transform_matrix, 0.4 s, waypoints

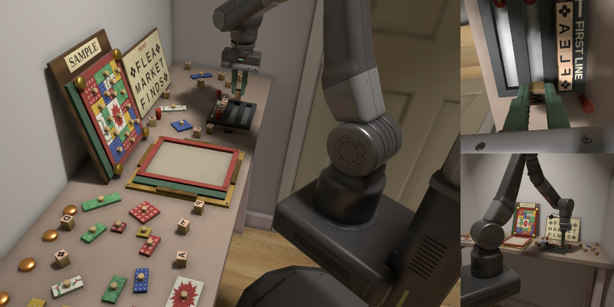R 511 -64 69, 0 0 -100, 80 60 0, 16. Camera -216 677 575, 57 -58 -58, -67 -74 7
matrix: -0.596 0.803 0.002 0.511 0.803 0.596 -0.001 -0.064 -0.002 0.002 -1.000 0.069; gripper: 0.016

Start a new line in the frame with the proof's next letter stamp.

matrix: -0.595 0.804 0.003 0.511 0.804 0.595 0.000 -0.064 -0.002 0.002 -1.000 0.054; gripper: 0.000
